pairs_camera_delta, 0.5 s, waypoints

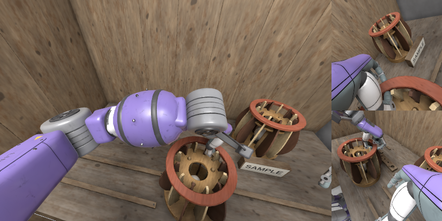R 370 175 237, -33 91 26, -41 -38 83, 52, tips 15 1 124, 15 93 125, 6 43 74, -10 40 66. L 153 120 398, -1 79 61, -70 43 -57, 12, tips 18 -28 107, 19 -64 108, 6 -45 63, -10 -43 56. Base. Camera 558, 0 -77 -64

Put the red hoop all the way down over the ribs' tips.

R: position x=+6 y=-4 z=-4 rotation rx=+0.3 ry=+1.0 rz=+0.4 grip=+2 thumb thumb_x=+1 thumb_y=-2 thumb_z=+0 index index_x=+0 index_y=+1 index_z=+0 middle middle_x=+0 middle_y=+0 middle_z=+0 ring ring_x=+0 ring_y=+0 ring_z=+0 | L: position x=+1 y=-32 z=-24 grip=+11 thumb thumb_x=-1 thumb_y=+8 thumb_z=+0 index index_x=-1 index_y=-9 index_z=+0 middle middle_x=+0 middle_y=+2 middle_z=+10 ring ring_x=+0 ring_y=+3 ring_z=+9 | base forward=+0 left=+0 turn_left=+0.0
